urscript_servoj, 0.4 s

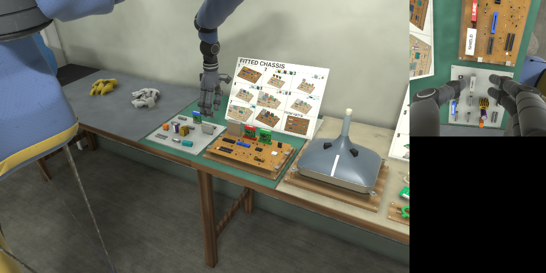R joints 94 14 -124 89 -57 6 -29, 779 -16 903, -2 0 -100, -97 -24 2, 45, tips 0 -34 177, 15 33 178, -15 33 178. Torso joints 867. Base. Camera -98 -829 1520, 60 60 -53, 67 -74 -6
servoj([1.6444, 0.2457, -2.1672, 1.5480, -0.9992, 0.0979, -0.5053])
rq_move(180)
set_thumb([0.000, -0.034, 0.177])
set_index([0.015, 0.033, 0.178])
set_middle([-0.015, 0.033, 0.178])
set_torso([0.867])
set_base([0.000, 0.000, 0.0000])

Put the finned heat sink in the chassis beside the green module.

servoj([1.6095, 0.1373, -2.1547, 1.5680, -0.9883, 0.0449, -0.4598])
rq_move(179)
set_middle([-0.015, 0.033, 0.179])
set_torso([0.870])
